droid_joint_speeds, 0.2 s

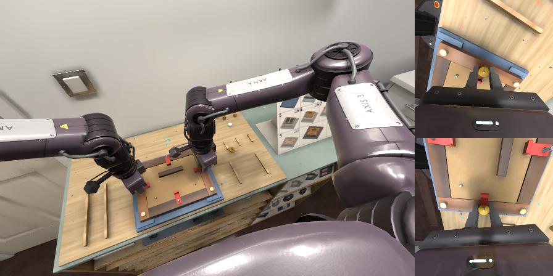R joints 95 34 -110 108 -72 -1 63, 429 -121 72, 0 0 -100, 98 18 0, 22. L joints 110 24 -129 109 -56 8 -77, 429 108 71, 0 0 -100, 93 36 0, 22. Torso joints 818. Base. Camera 128 -27 632, 58 -22 -78, -35 -94 0

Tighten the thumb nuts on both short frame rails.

[0.04, 0.00, -0.02, 0.02, 0.01, 0.03, 1.95, 1.00, 0.03, 0.01, -0.01, 0.02, 0.01, 0.04, -2.10, 1.00, -0.010, 0.000, 0.000, 0.00]
